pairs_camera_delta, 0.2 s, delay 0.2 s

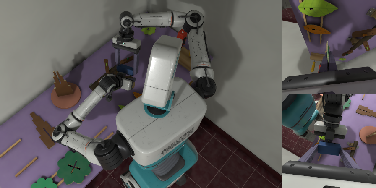R -71 -125 1409, -3 80 60, -89 -30 35, 89. L -45 -77 1498, 41 -13 90, -89 -30 36, 3. Base. Camera 1422, 2 -49 -87

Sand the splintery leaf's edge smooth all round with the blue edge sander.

R: position x=+1 y=+16 z=-4 rotation rx=+0.0 ry=+0.2 rz=+0.3 grip=-10 | L: position x=+0 y=+0 z=+0 grip=-3 | base forward=+0 left=+0 turn_left=+0.0
